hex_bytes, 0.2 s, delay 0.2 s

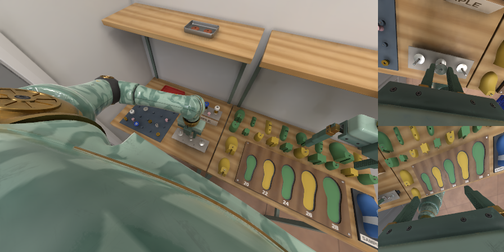R 402 339 113, 0 100 0, 84 0 -54, 110. L 10 551 282, 0 100 0, 90 0 -44, 29. Base. Head 32 59. Camera 631, 0 86 51, 100 0 0

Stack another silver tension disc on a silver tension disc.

8008008008008008000007FE7F78E6800800800D29800800800800800
